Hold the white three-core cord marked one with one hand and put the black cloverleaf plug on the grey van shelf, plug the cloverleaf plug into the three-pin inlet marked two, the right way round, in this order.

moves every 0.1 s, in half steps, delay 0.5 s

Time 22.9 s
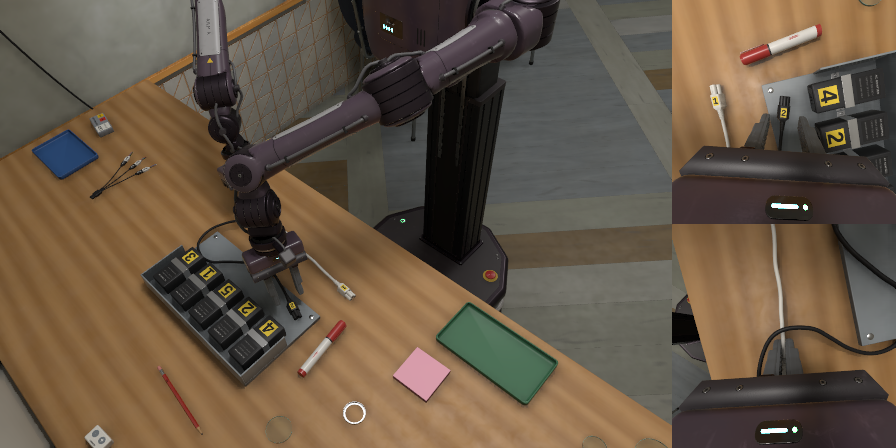C548 R437734473520594472418500443005e424625555 L456728403511597476410499457040e516629431

L506500500
hold
L506498500500500500460
hold
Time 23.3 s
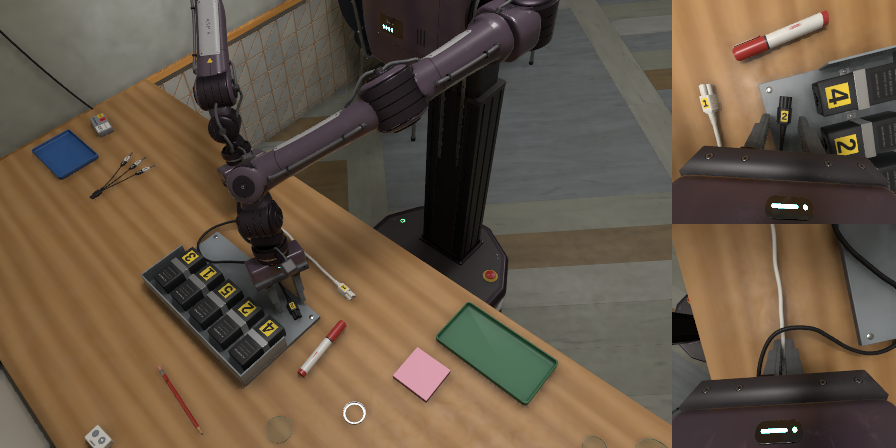C548 R436734473520594472418500443005e424625555 L456734403511597477409501458040e515634434

hold
hold
hold
hold
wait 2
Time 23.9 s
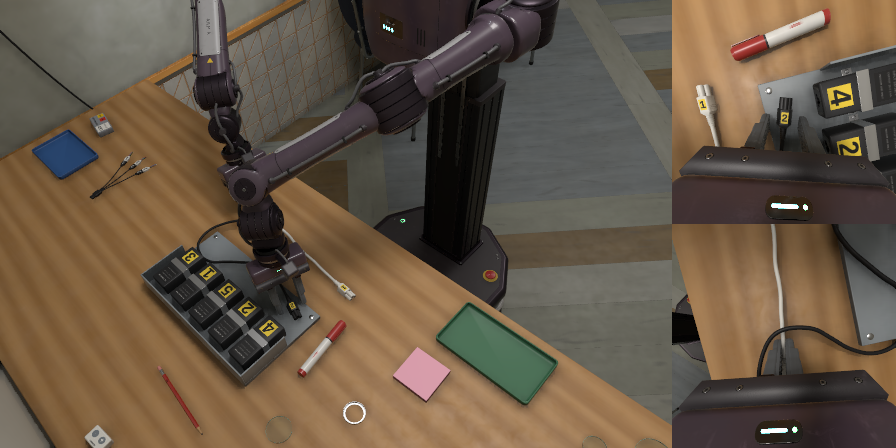C548 R437734473520594472418500443005e424625555 L457735402511597477409501458040e514635434

L504494504500504500500
L501486507500512500500
L499482507500520500500
R501496504 L500486508500528500500
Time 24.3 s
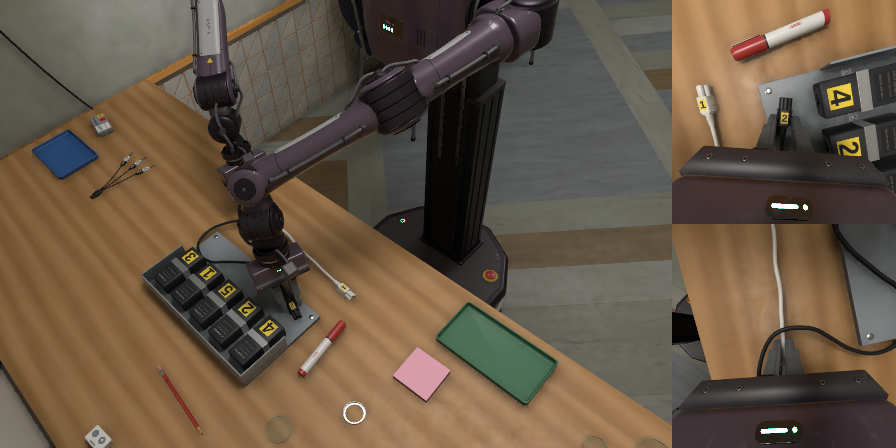C548 R437734473520594472418500443005e424625555 L457735402511597477409501458020e514635434

R499498507 L497492508500534500500e511494486
R496498510 L496496507501536501500
R494498511 L496498507501536501500
R494496511 L496496507500534500500
R494498511 L497500508500534500500
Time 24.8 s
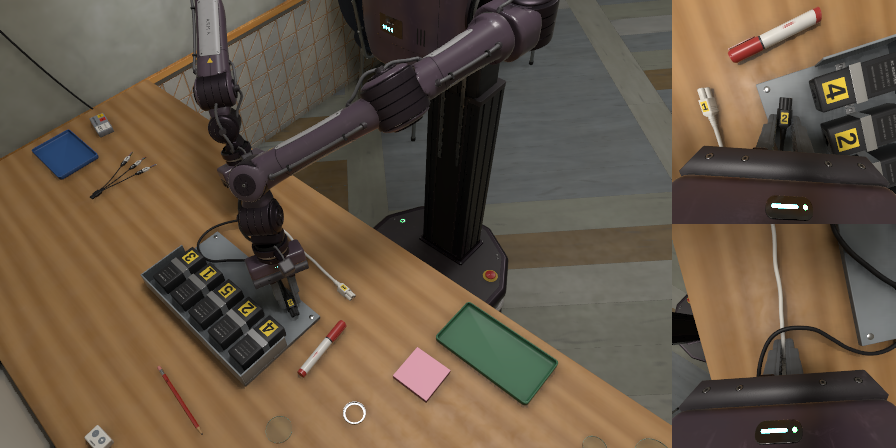C548 R437734473520594472418500443005e424625555 L456733403510597476406501466020e515632432

R494498511 L496500510500536500500
R494498511 L496500510500536500500e507502490
R494498511e500496500 L496500510501536501500e513504487
R496496510 L494498508501536501500
